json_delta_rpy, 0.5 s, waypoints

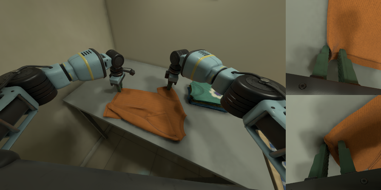R 681 -118 814, 0 5 -100, -99 11 1, 18. L 630 199 815, -1 5 -100, -99 11 2, 16. Base. Head 6 49. Camera 208 8 1256, 66 7 -75, 10 -99 0

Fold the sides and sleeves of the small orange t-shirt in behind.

{"right": {"position": {"x": 0.0, "y": 0.0, "z": -4.0}, "grip": 0.05}, "left": {"position": {"x": 1.2, "y": -0.8, "z": -1.1}, "rotation": {"roll": 0.0, "pitch": -0.5, "yaw": 0.0}, "grip": 0.05}, "base": {"forward": 0.1, "left": 0.0, "turn_left": 0.0}}
